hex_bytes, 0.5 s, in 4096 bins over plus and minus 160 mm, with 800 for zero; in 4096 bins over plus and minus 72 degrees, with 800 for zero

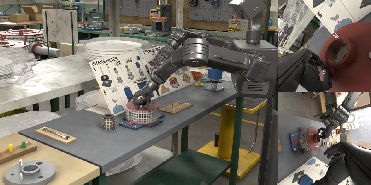R 108 382 1814, -52 84 15, -27 0 -96, 72, tips 13 -3 104, 18 82 105, 4 81 105, -11 82 102, -23 82 89. L 13 532 1556, -3 98 -19, 98 -2 -22, 2, tips 15 -29 90, 16 -50 91, 5 -36 56, -8 -34 51, -18 -34 46. Base. Camera 614, 0 28 96, 100 -1 0

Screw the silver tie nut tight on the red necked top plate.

8008068008008008001AD80080080080080080080080080080080080080080080080080F8087A07FA5F3F1D7FB89983D7F6795829800800809801803808800800800800800800
